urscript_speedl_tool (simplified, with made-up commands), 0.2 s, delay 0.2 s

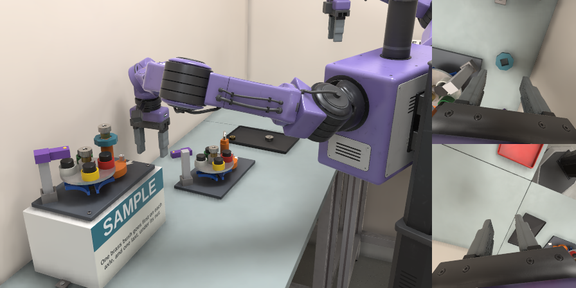R 396 328 1616, 0 100 0, 13 0 -99, 40. L -181 542 1187, 1 100 0, -92 1 38, 60. Base. Camera 653, -1 41 91, 100 1 0

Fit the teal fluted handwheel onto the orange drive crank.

right: speedl(in_tool([0.000, 0.000, 0.000, 0.00, 0.00, 0.00]), a=5)
right: rq_move(147)
left: speedl(in_tool([0.001, 0.001, 0.087, 0.00, 0.00, 0.00]), a=5)
left: rq_move(91)
set_base([0.000, 0.000, 0.00])
